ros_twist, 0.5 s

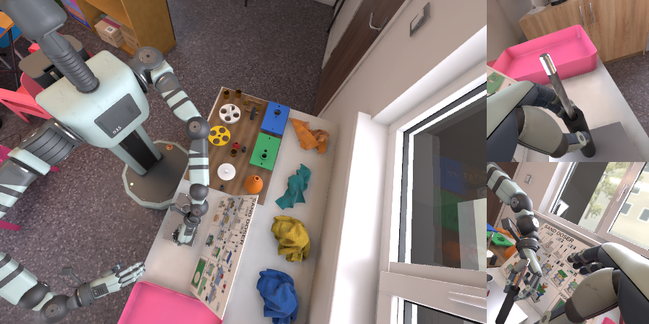R 471 -350 976, 2 67 -74, 66 55 51, 81, tips 13 -10 103, 18 89 104, 3 90 105, -11 90 102. L 504 -196 839, -41 -29 -86, -60 80 1, 20, tips 13 -22 105, 21 -55 106, 5 -54 105, -8 -36 47. Base. Camera 672 -111 1829, -14 33 -93, 79 60 10

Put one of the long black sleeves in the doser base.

right_twist: {linear: {x: 0.000, y: 0.000, z: 0.000}, angular: {x: 0.00, y: 0.00, z: 0.00}}
right_gripper: {position: 0.081}
right_thumb: {thumb_x: 0.000, thumb_y: 0.000, thumb_z: 0.000}
right_index: {index_x: 0.000, index_y: 0.000, index_z: 0.000}
right_middle: {middle_x: 0.000, middle_y: 0.000, middle_z: 0.000}
right_ring: {ring_x: 0.000, ring_y: 0.000, ring_z: 0.000}
left_twist: {linear: {x: -0.001, y: 0.000, z: -0.001}, angular: {x: 0.00, y: 0.00, z: 0.00}}
left_gripper: {position: 0.036}
left_thumb: {thumb_x: 0.000, thumb_y: 0.016, thumb_z: 0.000}
left_index: {index_x: -0.001, index_y: -0.021, index_z: -0.001}
left_middle: {middle_x: 0.000, middle_y: -0.020, middle_z: 0.000}
left_ring: {ring_x: 0.000, ring_y: 0.003, ring_z: 0.007}
cmd_vel: {linear: {x: 0.000, y: 0.000}, angular: {z: 0.000}}
